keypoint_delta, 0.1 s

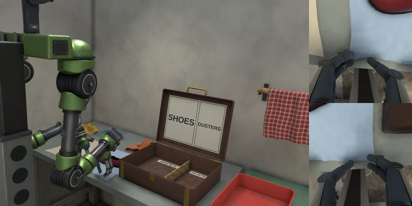R -243 716 1339, 0 100 0, 81 0 -58, 30, tips 0 -24 145, 12 24 146, -12 23 146. L -381 715 1451, 0 100 0, 81 0 -58, 30, tips 0 24 146, 12 -23 147, -12 -23 147. Base. Camera 1532, 1 23 97, 100 -5 0

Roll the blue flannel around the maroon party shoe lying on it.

R497514495497501503504501497t500500500i500500500m500500500 L499515497497500504504500499t500499500i500500500m500500500 B500500500
